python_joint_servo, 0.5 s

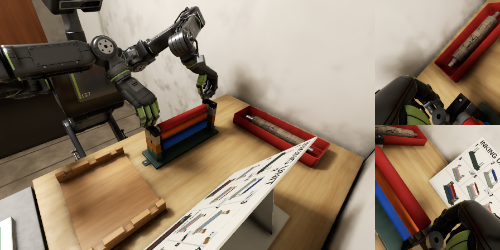R joints 116 20 -92 110 -99 75 -109, 428 36 983, -1 0 -100, 92 39 -1, 19, tips 13 33 123, 24 67 126, 4 66 125, -13 62 121, -27 63 109. L joints 138 45 -125 111 92 -106 126, 435 304 986, -1 0 -100, -26 -97 0, 19, tips 18 -32 123, 21 -67 125, 4 -66 125, -12 -61 122, -27 -63 109. Torso joints 285. Base. Camera 867 -193 1321, -59 55 -60, 67 75 3
right.servo_j([2.032, 0.354, -1.602, 1.918, -1.723, 1.306, -1.900])
right.gripper.move(0.019)
right.move_thumb(0.013, 0.033, 0.123)
right.move_index(0.024, 0.067, 0.126)
right.move_middle(0.004, 0.066, 0.125)
right.move_ring(-0.013, 0.062, 0.121)
right.move_little(-0.027, 0.063, 0.109)
left.servo_j([2.412, 0.781, -2.173, 1.932, 1.612, -1.843, 2.202])
left.gripper.move(0.019)
left.move_thumb(0.018, -0.032, 0.123)
left.move_index(0.021, -0.067, 0.125)
left.move_middle(0.004, -0.066, 0.125)
left.move_ring(-0.012, -0.061, 0.122)
left.move_little(-0.027, -0.063, 0.109)
torso.move(0.285)
base.move(0.000, 0.000, 0.000)

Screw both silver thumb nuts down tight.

right.servo_j([2.149, -0.008, -1.733, 1.601, -1.503, 1.804, -0.936])
right.gripper.move(0.003)
right.move_thumb(0.023, 0.079, 0.095)
right.move_index(0.020, 0.034, 0.112)
right.move_middle(0.004, 0.050, 0.119)
right.move_ring(-0.013, 0.060, 0.121)
right.move_little(-0.027, 0.062, 0.109)
left.servo_j([2.496, 1.190, -2.119, 2.133, 1.442, -1.389, 1.099])
left.gripper.move(0.000)
left.move_thumb(0.021, -0.080, 0.092)
left.move_index(0.020, -0.035, 0.111)
left.move_middle(0.005, -0.048, 0.118)
